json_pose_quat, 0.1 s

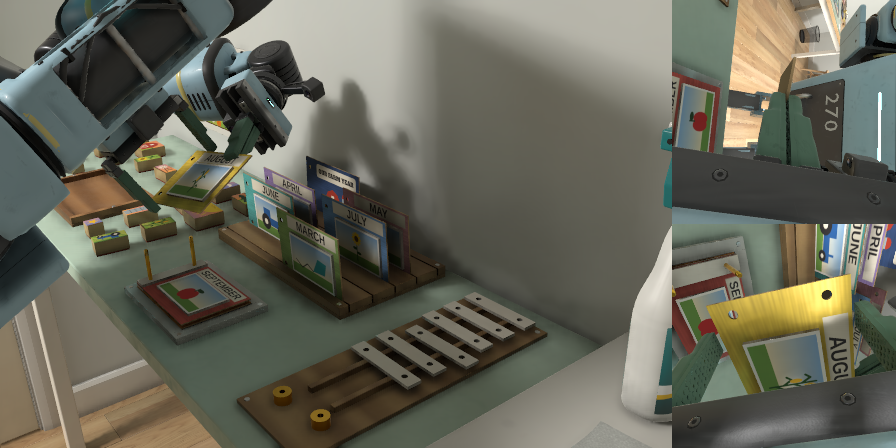R 403 63 954, 52 -11 -85, 85 15 50, 110. L 458 -6 986, -70 -62 -35, -52 11 85, 1. Base. Camera 40 -853 1278, 52 76 -39, 81 -58 -5
{"right": {"position": [0.403, 0.063, 0.954], "rotation": [0.241, 0.636, 0.721, 0.135], "gripper": 0.110}, "left": {"position": [0.458, -0.006, 0.986], "rotation": [0.557, 0.658, -0.494, -0.118], "gripper": 0.001}, "base": [0.000, 0.000, 0.000]}

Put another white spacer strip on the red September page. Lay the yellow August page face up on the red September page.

{"right": {"position": [0.403, 0.063, 0.955], "rotation": [0.237, 0.637, 0.721, 0.136], "gripper": 0.104}, "left": {"gripper": 0.000}}
